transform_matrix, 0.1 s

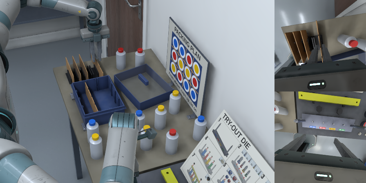R 417 -314 216, 0 0 -100, 0 -100 0, 128. L 527 557 88, 0 0 -100, 100 5 0, 19. Base. Camera 210 -1056 1228, 24 73 -64, 95 -30 1
right matrix: 1.000 0.000 -0.002 0.417 0.000 -1.000 0.000 -0.314 -0.002 0.000 -1.000 0.216; gripper: 0.128
left matrix: -0.047 0.999 -0.004 0.527 0.999 0.047 0.000 0.557 0.001 -0.004 -1.000 0.088; gripper: 0.019
base: 0.000 0.000 0.000

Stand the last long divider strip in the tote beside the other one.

right matrix: 1.000 0.000 -0.003 0.417 0.000 -1.000 0.001 -0.314 -0.003 -0.001 -1.000 0.216
left matrix: -0.048 0.999 -0.002 0.527 0.999 0.048 -0.001 0.558 -0.001 -0.002 -1.000 0.068
